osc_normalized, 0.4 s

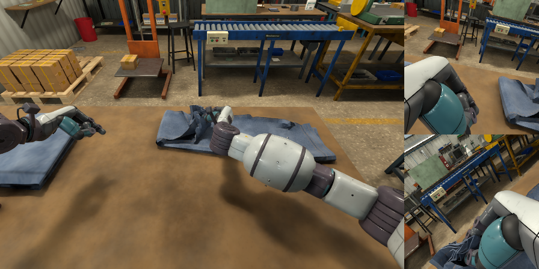R 894 -27 88, 69 57 -44, 64 -77 1, 5, tips 16 40 153, 31 62 155, 8 68 157. L 697 339 160, 20 -65 -73, -95 -30 0, 0, tips 30 -55 100, 26 -60 154, 9 -54 93. Base. Head 0 43. Camera 220 0 593, 73 0 -68, 0 -100 0

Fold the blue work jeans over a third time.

[0.008, -0.009, -0.024, -0.010, 0.024, -0.082, 1.00, 0.000, 0.000, 0.000, 0.000, 0.000, 0.000, 0.000, 0.000, 0.000, 0.000, 0.000, 0.000, 0.000, 0.000, 0.000, 1.00, 0.000, 0.000, 0.000, 0.000, 0.000, 0.000, 0.000, 0.000, 0.000, 0.000, 0.000, 0.000, 0.000, 0.000]
